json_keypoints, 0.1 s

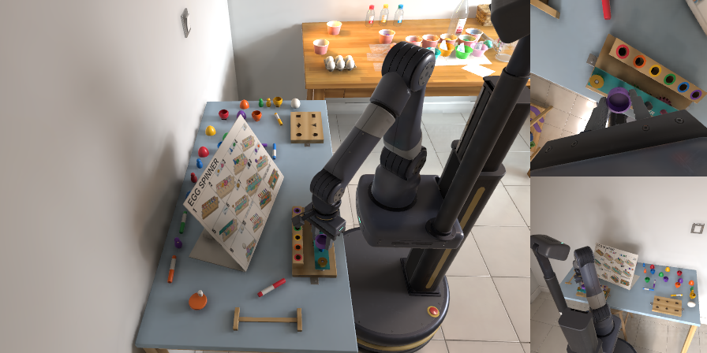R 319 254 90, 0 0 -100, 72 -70 -1, 39. Base. Camera 407 874 957, 8 -71 -70, -100 -6 -5
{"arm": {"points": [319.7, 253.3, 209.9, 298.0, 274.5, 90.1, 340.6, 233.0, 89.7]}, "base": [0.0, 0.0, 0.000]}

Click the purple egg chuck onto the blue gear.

{"arm": {"points": [320.5, 253.5, 206.1, 302.3, 271.2, 86.3, 337.7, 236.7, 86.0]}, "base": [0.1, -0.1, 0.000]}
